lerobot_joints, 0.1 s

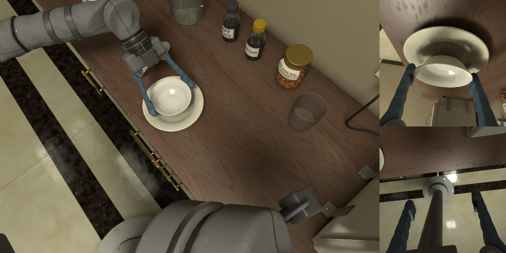R joints 114 42 -86 120 -106 121 -141, 390 -144 289, 0 0 -100, 0 -100 0, 124. L joints 64 52 -67 86 -97 87 -92, 561 211 52, -3 -61 -79, 100 -5 0, 117. Camera 406 -124 705, 19 33 -92, 74 -67 -9
{"right_j1.pos": 114.2, "right_j2.pos": 41.8, "right_j3.pos": -86.2, "right_j4.pos": 119.6, "right_j5.pos": -105.8, "right_j6.pos": 121.1, "right_j7.pos": -141.2, "right_grip.pos": 100, "left_j1.pos": 63.5, "left_j2.pos": 51.7, "left_j3.pos": -67.3, "left_j4.pos": 86.2, "left_j5.pos": -97.0, "left_j6.pos": 87.3, "left_j7.pos": -92.4, "left_grip.pos": 94}

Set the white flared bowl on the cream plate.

{"right_j1.pos": 114.2, "right_j2.pos": 41.8, "right_j3.pos": -86.2, "right_j4.pos": 119.6, "right_j5.pos": -105.8, "right_j6.pos": 121.1, "right_j7.pos": -141.2, "right_grip.pos": 100, "left_j1.pos": 62.7, "left_j2.pos": 51.5, "left_j3.pos": -67.4, "left_j4.pos": 85.8, "left_j5.pos": -97.1, "left_j6.pos": 86.4, "left_j7.pos": -92.7, "left_grip.pos": 88}
